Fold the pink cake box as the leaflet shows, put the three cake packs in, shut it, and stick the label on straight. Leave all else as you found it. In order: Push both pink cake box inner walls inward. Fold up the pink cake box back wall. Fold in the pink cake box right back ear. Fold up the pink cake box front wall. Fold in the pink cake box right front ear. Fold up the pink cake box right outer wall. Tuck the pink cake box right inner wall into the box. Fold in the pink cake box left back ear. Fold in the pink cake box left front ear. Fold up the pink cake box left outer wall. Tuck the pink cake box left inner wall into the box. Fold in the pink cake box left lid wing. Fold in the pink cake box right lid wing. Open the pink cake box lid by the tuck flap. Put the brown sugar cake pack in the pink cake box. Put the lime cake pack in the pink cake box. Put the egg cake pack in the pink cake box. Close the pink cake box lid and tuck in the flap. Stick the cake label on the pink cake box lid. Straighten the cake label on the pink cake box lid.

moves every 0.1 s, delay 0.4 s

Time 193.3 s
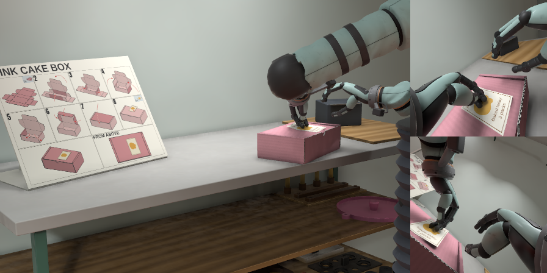C512 R586572683433563540450422539036t513515604i518563605m504563605e669558718 L568583674531592524531514406000t511448599i518462601m504466599e544539570

R502498513494498495500 L504514497t503494495
R501498513493499495500 Li500507498
R501498513493499494500 L500500499t504500501i502501499m499496504
R501498513494498494500 L499491500t503507505i502497500m498494505
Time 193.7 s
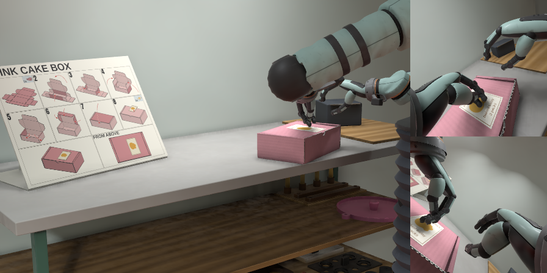C512 R587572689438572532443431544036t513515604i518563605m504563605e672552724 L573581670531592524531514406000t512445597i518463600m503464602e545540567

R501498512494498495500e505479513 L492486505t501515507i502492501m498492505
R502498512494498495500 L483489512t500514507m499494503
R502498513494498494500 L478495516t500514506
R502497513494498494500 L477498517
